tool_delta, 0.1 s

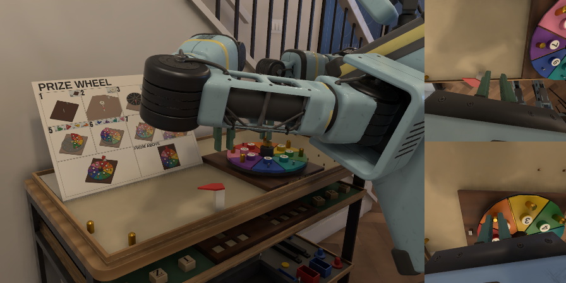R 180 325 1104, 0 100 0, 82 0 -58, 13. L 35 268 823, 0 100 0, 91 0 42, 21. Base. Camera 408, 1 30 95, 100 -2 0

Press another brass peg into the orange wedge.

R500500502500500500515 L500500500 B500500500
